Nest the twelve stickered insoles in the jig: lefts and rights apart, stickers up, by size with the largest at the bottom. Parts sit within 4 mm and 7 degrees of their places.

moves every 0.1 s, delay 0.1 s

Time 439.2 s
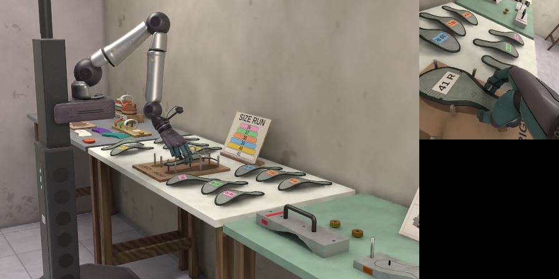C512 R474632796527595516553500415043t516516624i524576625m506573626r490543556l478542551e448499830

R499510500t500503500i500498500m500499500
R499506500t500499500i500501500m500501500
Rt500497500i501503500m500503500
Rt500496500i500505500m500505500
Rt500494500i500507500m500510500r500498504l500500503
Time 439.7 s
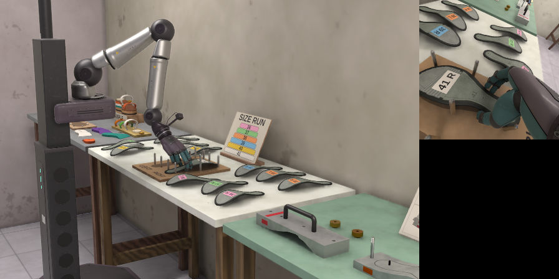C512 R474637796527595517553500415047t516514625i524578625m506575626r490543556l478542551e452505829

Rt500497500i500504500m500507500l500499503
Ri500501500r500498507l501498506
Rr500500504
R499498499r500500504l500500503
R499491499l500500502
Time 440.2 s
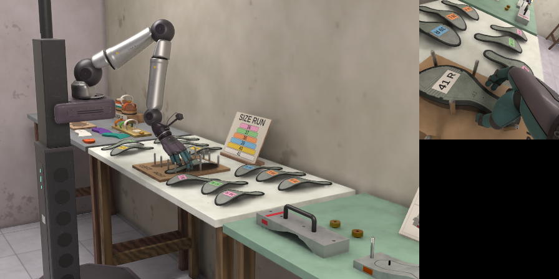C512 R474638796527595517553500415059t515510624i524583626m506583626r490541562l479539557e452505829

R498481500r500500502
R499466500
R498455503499500499500r500499501l501500501
R498453514497500495500r500499501
R496458528495500491500
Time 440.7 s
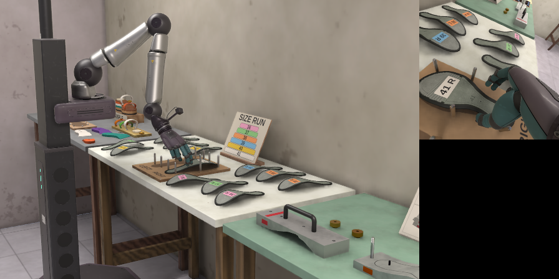C512 R474630796527595516553499415059t515510624i524583626m506583626r490541565l479539559e447497830

R495468546493498485500
R493476559492496480500
R492482567492494477500e498522568
R491487570492491476500e500532570
R491490572493488476500
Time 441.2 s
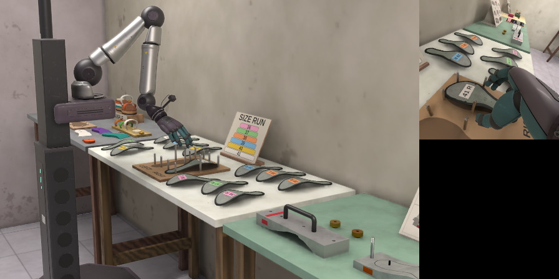C512 R474617812544589510553483417059t516510624i524583626m506583626r490540566l479539560e441492847

R491493572494486477500
R492495572495483478500
R493497571496481479500
R494499570496479482500
R494500568495478484500
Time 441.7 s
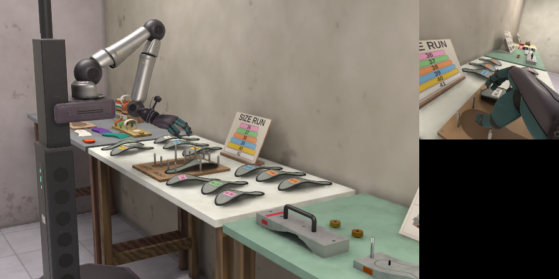C512 R472613840566574513559459430059t516510624i524583626m506583626r490540566l479539560e439506872

R494500566494477486500
R495500563493477488500
R495501560492476489500
R496501558491476491500
R497501554490476493500
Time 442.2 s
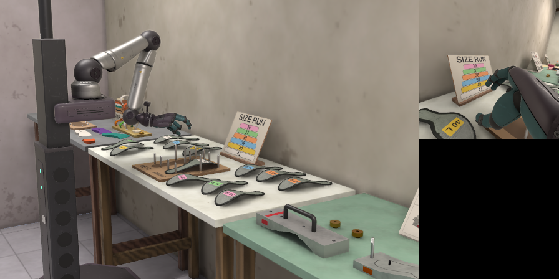C512 R470613866573563529568443453059t516510624i524583626m506583626r490540566l479539560e432517888

R497501552489476494500
R498501549488476495500
R498502547488476496500
R499502544487476497500
R499502541487476498500
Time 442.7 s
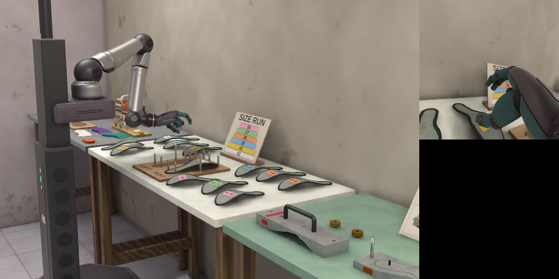C512 R469614887566562542572433485059t516510624i524583626m506583626r490540566l479539560e422520896

R499502539486476499500
R499502537486476499500
R499502536486476500500
R499502534486476500500e481491507
R499502533486477501500
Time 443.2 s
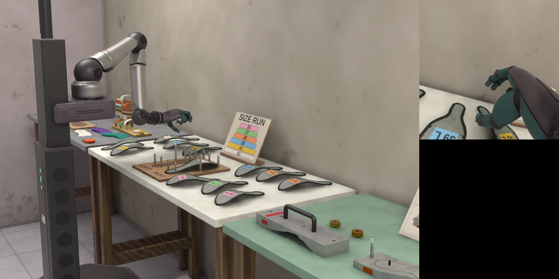C512 R468615903553569549570432521059t516510624i524583626m506583626r490540566l479539560e415518900

R500502532486477501500
R500502531486477501500
R500502529486476501500
R500503528486476502500
R500503528486476502500
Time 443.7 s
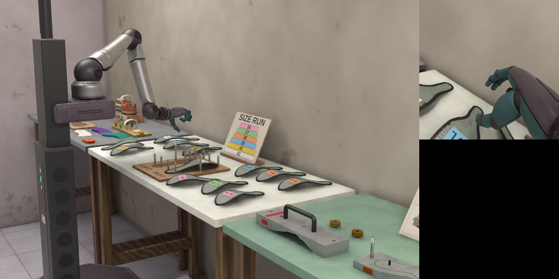C512 R468617916537579549559440553059t516510624i524583626m506583626r490540566l479539560e409514901

R500503527487476503500
R500503526487476503500e496496500
R501503525487476504500
R501504525487476504500
R501504525487476504500
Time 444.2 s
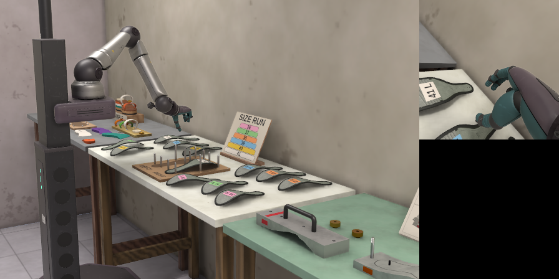C512 R467619926519588543540453579059t516510624i524583626m506583626r490540566l479539560e408512901

R501505524487476504500
R501505524487476504500
R500506524488476505500
R500507523488476505500
R501508523488476506500e509523505
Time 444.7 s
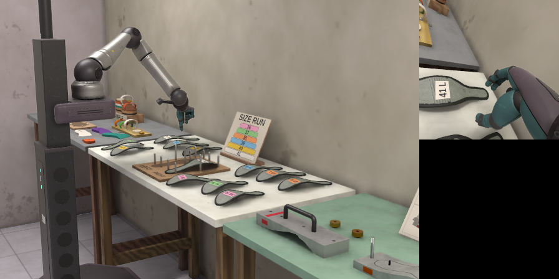C512 R467621936502595530514470594059t516510624i524583626m506583626r490540566l479539560e410513901

R501508523488476506500
R500509523488476507500
R500511523489476507500
R500513522489476508500
R500516521490477508500
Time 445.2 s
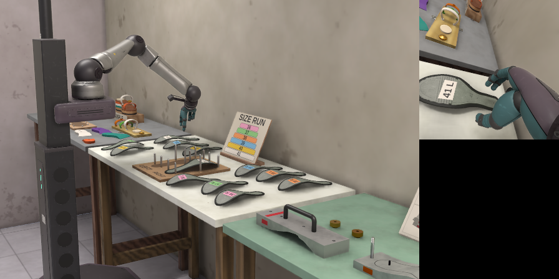C512 R466625945486598513484485598059t516510624i524583626m506583626r490540566l479539560e414523902

R500519519491479507500
R500520515493484506500
R499518510495489504500
R499513505
hold
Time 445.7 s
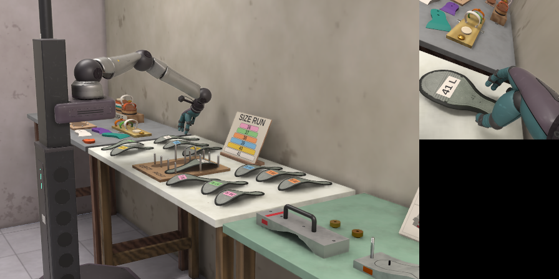C512 R466632952476597496461494592059t516510624i524583626m506583626r490540566l479539560e422540901

hold
hold
hold
hold
R500503499
R500508500
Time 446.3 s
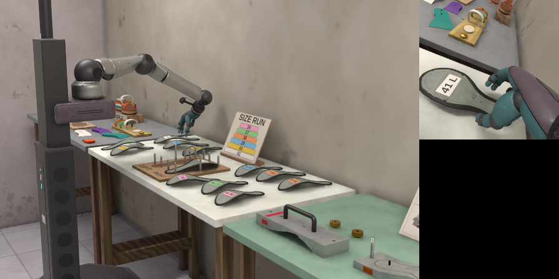C512 R466634952476597495459495591059t516510624i524583626m506583626r490540566l479539560e423543900

R501514500
R500517500
R500515499
R500510499t499505500i500495500m500495500
R500505499
